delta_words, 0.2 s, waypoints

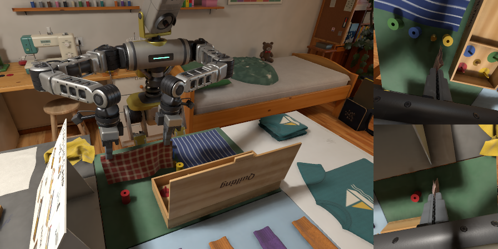R -244 498 597, -11 99 -5, -40 0 91, 2. L -60 498 678, -11 99 -4, 40 1 -92, 2. Base. Camera 648, 1 53 85, 100 -3 0

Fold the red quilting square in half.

R left 7 down 16 away 14 tipaway 0 close 2 L left 6 down 16 away 13 tipaway 0 close 2 B500500500
